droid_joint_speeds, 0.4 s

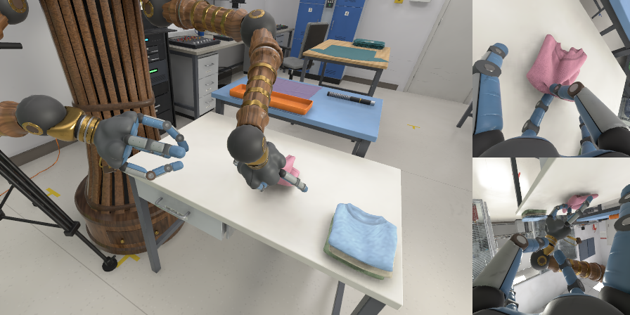R joints 34 59 -83 103 78 -36 -56, 707 181 897, 24 90 -36, -50 44 74, 21, tips 0 -20 178, 146 0 157, 0 21 179, -146 0 157. L joints 37 90 -117 71 86 -105 -17, 688 457 758, -42 52 -74, -47 58 67, 0, tips 0 9 178, 115 0 177, -5 -11 178, -115 0 177. Torso joints 182. Base. Camera 1195 116 1231, -75 33 -57, 36 93 6

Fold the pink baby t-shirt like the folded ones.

[0.00, -0.01, -0.01, -0.01, 0.00, 0.01, -0.02, 0.89, 0.000, 0.000, 0.000, 0.000, 0.000, 0.000, 0.000, 0.000, 0.000, 0.000, 0.000, 0.000, -0.17, -0.07, -0.04, -0.22, 0.02, 0.03, -0.04, 1.00, 0.000, 0.000, 0.000, 0.000, 0.000, 0.000, 0.000, 0.000, 0.000, 0.000, 0.000, 0.000, 0.010, 0.000, 0.000, 0.000]
